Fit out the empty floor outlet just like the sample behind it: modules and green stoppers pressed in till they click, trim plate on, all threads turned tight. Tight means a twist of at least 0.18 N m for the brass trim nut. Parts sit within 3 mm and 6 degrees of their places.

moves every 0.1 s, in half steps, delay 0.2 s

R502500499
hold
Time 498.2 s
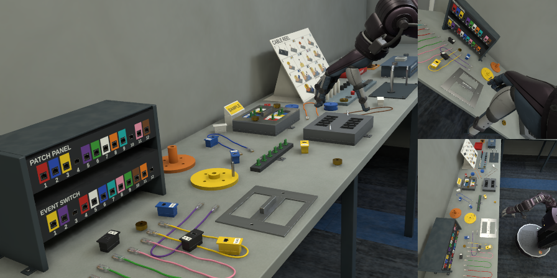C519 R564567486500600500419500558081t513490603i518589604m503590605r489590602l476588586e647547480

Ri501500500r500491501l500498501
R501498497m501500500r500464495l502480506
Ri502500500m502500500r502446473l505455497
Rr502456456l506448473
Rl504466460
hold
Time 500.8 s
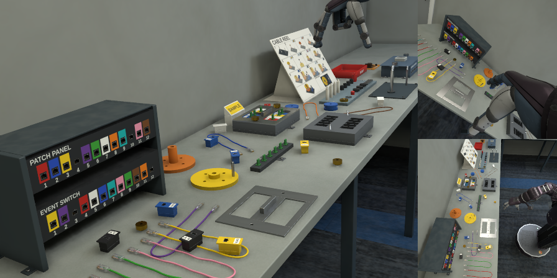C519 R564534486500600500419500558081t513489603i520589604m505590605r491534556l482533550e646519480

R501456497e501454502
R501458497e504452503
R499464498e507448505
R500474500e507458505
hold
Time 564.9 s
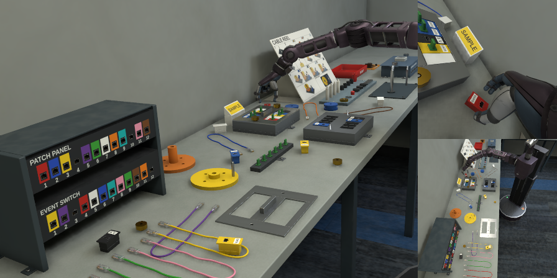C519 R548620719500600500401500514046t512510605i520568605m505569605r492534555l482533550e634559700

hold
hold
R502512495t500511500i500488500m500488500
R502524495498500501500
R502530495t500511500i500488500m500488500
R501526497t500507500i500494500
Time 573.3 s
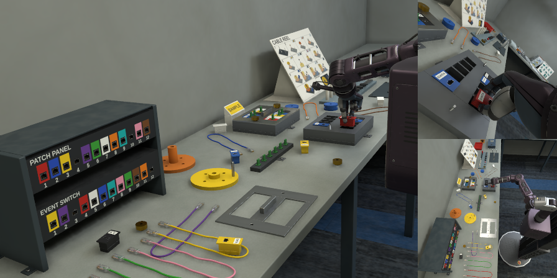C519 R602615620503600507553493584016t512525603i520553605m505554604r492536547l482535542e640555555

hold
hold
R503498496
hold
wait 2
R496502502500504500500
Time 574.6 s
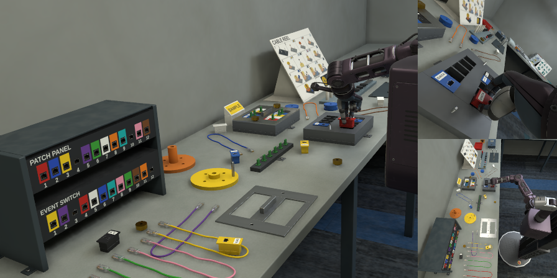C519 R601616621503600506556493582016t513525603i519553605m505553604r492536547l482535542e638555556

R499496498499492498500
R501498497
R501502497t502522492m500491496
R501506497
R499510498
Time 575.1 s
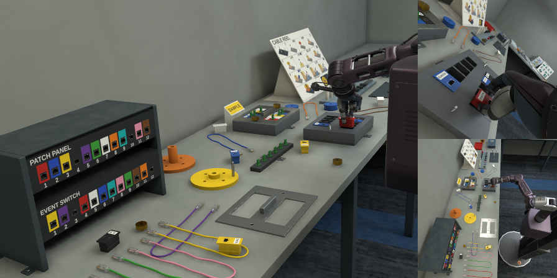C519 R601616621503600506553493584016t513525603i519553605m505553604r492536547l482535542e638555556

R498514496
R498516496
R501512497
hold
Rt502521492i499487495
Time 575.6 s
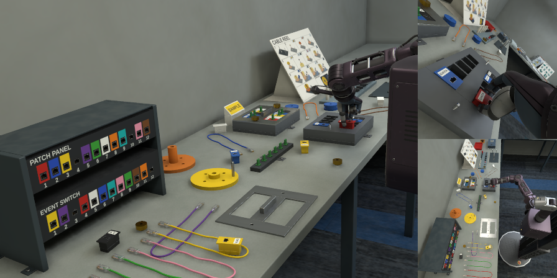C519 R601619621503600506553493584016t513525604i519553605m505553604r492536547l482535542e638556556

hold
hold
Rt501511497i499493498m500495498
Rt501500500i499500500m500499500
Rt500498500i500502500m500502500
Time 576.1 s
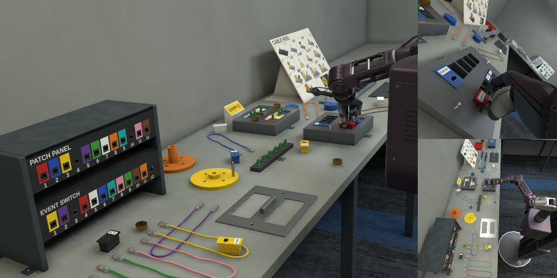C519 R602620621503600506553493584016t513525604i519553605m505553604r492536547l482535542e638556556

Rt500497500i500504500m500504500
Rt500493500i500508500m500509500r500500501l500500501
Rt500493500i500509500m500509500r500497503l500498504
Ri501506500m500506500r500498505l500499503
Rt500498500r500499503l501499505
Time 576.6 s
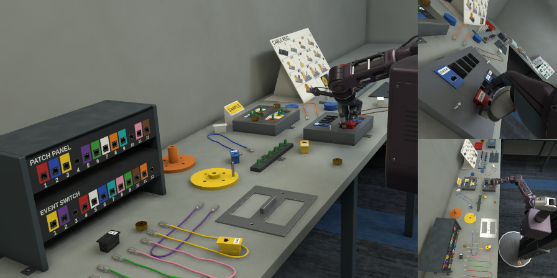C519 R602620621503600506553493584025t513520604i519557605m506558605r492536547l482535543e638556556

Rr500500502
Rt500500501r500500502l501499503
R498488496502500499500l500499502
R498470496504500498500r500500502
R504464503509500495500r500500502l500500501
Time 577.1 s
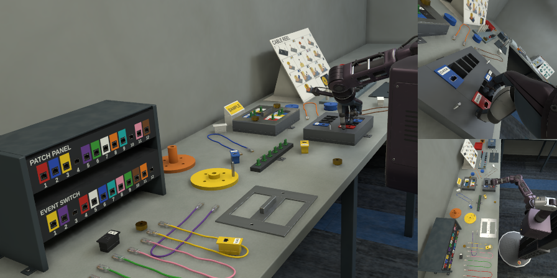C519 R602620621503600506553493584035t513515604i520563605m506563605r492534552l482533548e638556556

R513474511513500491500
R518494518515500490500r500500502
R516510517511500492500r500500501
R511522512506500495500
R505528504
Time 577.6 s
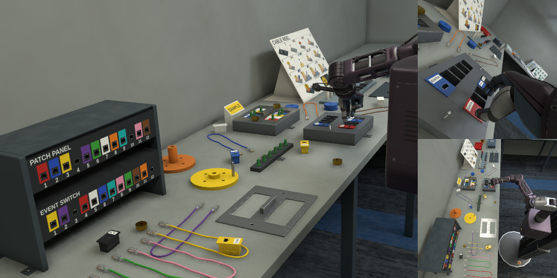C519 R604614623508599513553484583035t513515605i520563605m506563605r492534555l482533550e639555556

R502528499e491506500
R501532497e491504500
R503536501
R504534503499500498500t501496501
Rt501494501
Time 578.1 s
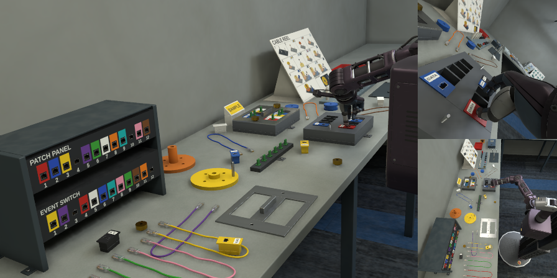C519 R605618624510598516552481583032t512519604i520563605m506563605r492534555l482533550e637557556

Rt501492502
R505530506t501491502
R505526506t501484502i500505500m500505500
R505510506498500496500t502482502
R505490504t502480502
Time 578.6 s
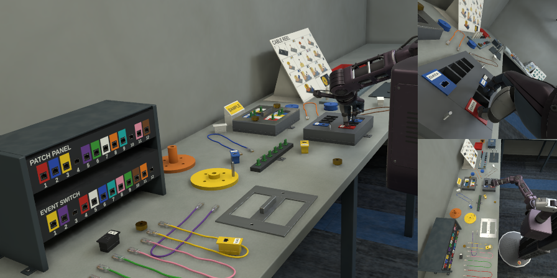C519 R604619624508598516552482583030t512520603i520563605m506564605r492534555l482533550e637557556

R499472498499498498500t501480501
R489460483500492500500t500483500
R470464448500472500500t499500500
R451482415498452501500t499508500
R436496391496436502500t499510500
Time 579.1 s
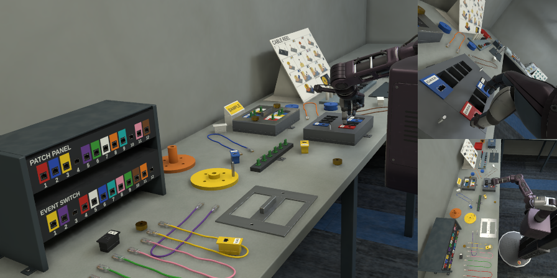C519 R604614623508599515549483586057t514499605i520568605m506568605r492534555l482533550e640555555

R429500381496430502500t499507500
R426500376496426500500e542502480
R425500374496426500500e531500486
R425500374495426498500
R425500374495426498500
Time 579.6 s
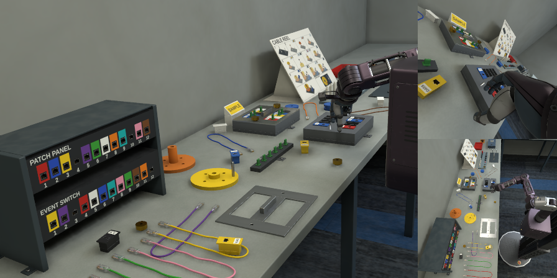C519 R588613597500599515497485599047t512509605i520568605m506568605r492534555l482533550e652556551

R423500375495424498500
R424500377496424500500
R424500377495424498500e472488510
R423500375495424498500e456482516
R423500375496426497500e440480520
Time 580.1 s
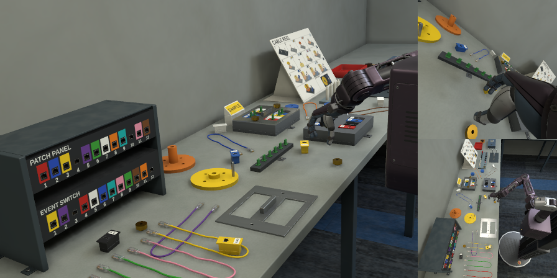C519 R569613567494599510440488579046t512510605i520568605m506568605r492534555l482533550e653556551

R423502375496426497500e432482522
R423502375495424496500e414476520
R422500376495424496500
R422500376498426496500
R421500374498424496500e375468502
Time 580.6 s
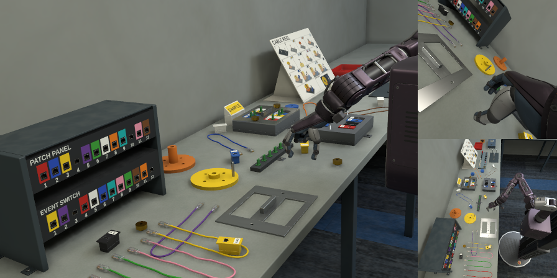C519 R551613538493600503405492529046t512510605i520568605m506568605r492534555l482533550e638551555

R423500375498424496500e366462489
R422498376498426496500e361454476
R423500373499426498500e350448454
R421500374501426497500e349448437
R424500380502428499500e365470433
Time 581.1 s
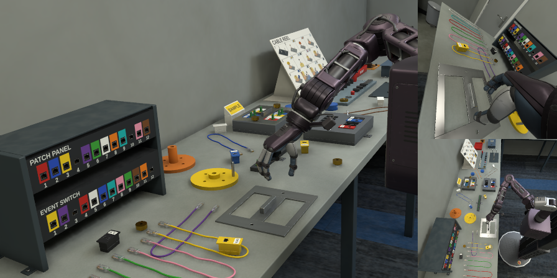C519 R532613508496600499406496467046t512510605i520568605m506568605r492534555l482533550e607542555

R425498383502430499500e385522445
R427502382502430499500
R426504381501428497500
R431512385499432498500
R438520395500440500500
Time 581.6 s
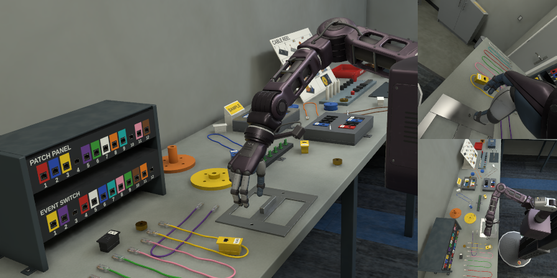C519 R514613480500600500441500420046t512510605i520568605m506568605r492534555l482533550e575542541

R458532425501458502500
R479538459501476502500
R494530485
hold
hold
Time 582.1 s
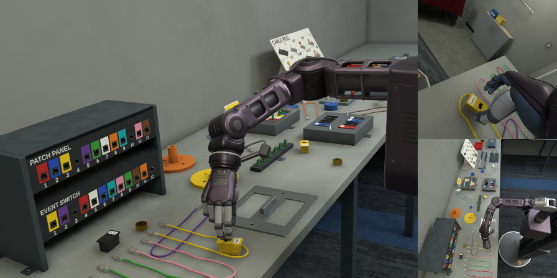C519 R503620461501600500475500403046t512510605i520568605m506568605r492534555l482533550e557561525

hold
R500500500
R500502500t500502500i500496501m500497501
R502512499t500511500i500488501m500489501e504518503
R504524498501498502500i500488500m500488500e503532501
R504530498t500511500i500491500m500488500e505536502
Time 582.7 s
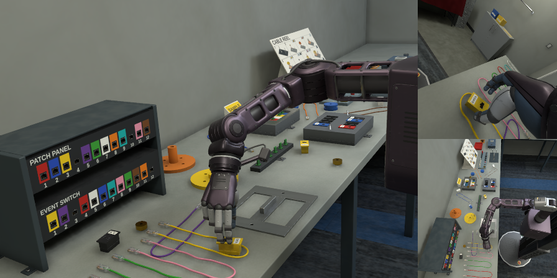C519 R503621461500600500475500403044t512510605i520566606m506567605r492534555l482533550e556562525

R501528497t500505499i500494499m500494499e504534498
R499518498t500505500i500496500m500496500e504522500
Rt501509498i499495499m499496499
Rt502520494i498491497m499492496r500500498l500500498
Rt503528489i498487495m499487494l501500498
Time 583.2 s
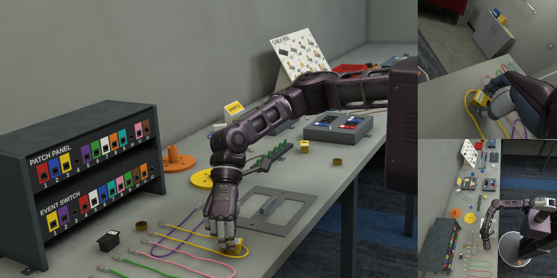C519 R503627461500600500475500403020t512521605i520554606m506554605r492534555l482533550e557569525

Rt503525490r500500497
Rt503526489i498485494m500486494l501500498
Rr500500498
R501498497t502524490i498486495m499487494r500500498l500500498
R501480497t502522492i498487496m498488495r500500498l500500498e501498502
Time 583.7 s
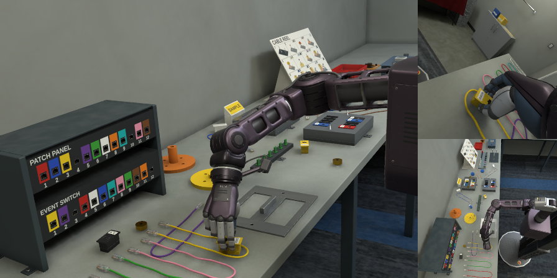C519 R503627461500600500475500403015t513525604i520553605m506553605r492534552l483533547e557570525

R501456497t501519493i499489497m499489496r500500498
R504426503500502500500t501517494i499489497m500490496r500500498l500500498
R507406510500508500500t501515495i499491497m500491497r500501498l500501498
R529424546500528500500t501513496i499492497m499493497
R554464587500550500500t501512497i499493498r500501499e582444592
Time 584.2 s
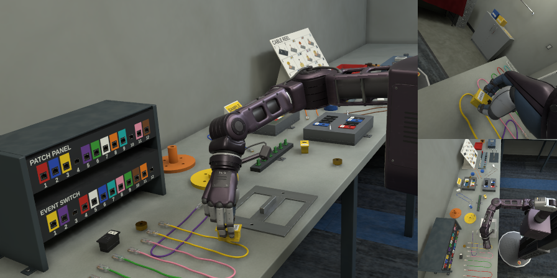C519 R503617461500600500475500403016t512524604i520553605m506553605r492533549l482533545e557567526

R573492618498566501500r500501499l500501499e612446606
R580498623498572501500t502516496i498492498m500492497
R578500619497572499500t502517495i498492497
R576498618497572499500r499501499l500501500
R576500618499572498500t501515495
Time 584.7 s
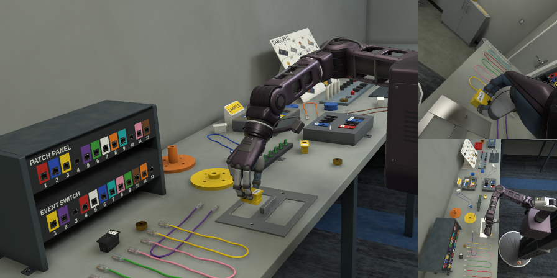C519 R518610485498600500434499425016t512524604i520552605m505553605r492535548l482535543e577553545

R576500620500572500500
R575500621500572500500t502516495
R575500621500574500500t502519494i499490497m499491496
R576500623502574499500t502520493m499490496e627512501
R575500621502574499500e621506493
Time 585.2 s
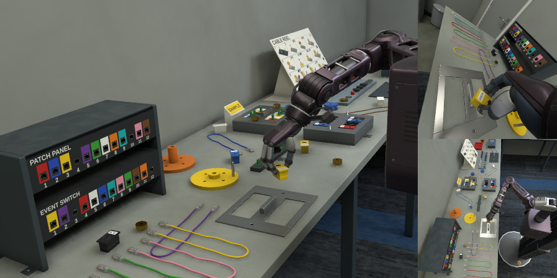C519 R536609515497600499403497476016t512524604i519552605m505553605r491536547l482535543e612553557

R574500624502574499500
R574502624500572500500
R574502624500572500500t502518494
R577502625502574499500
R575500626502574499500t501516495i499491497m500491496
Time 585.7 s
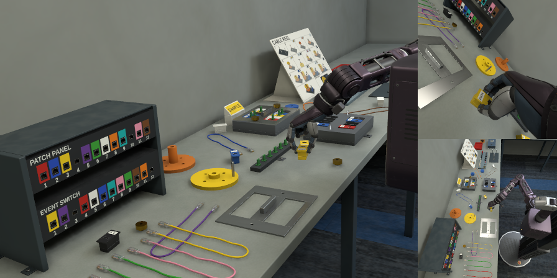C519 R555610545496600501407496536016t512524604i520553605m505553605r491536547l482535543e641556555

R575500626501574497500t501515495m500492496
R574500624501574497500
R573500622502572499500t501515496i499492498m500492497
R574500624502572499500t502517495i498491497m500492497
R575500626502574499500t502519494i498490497m500491496
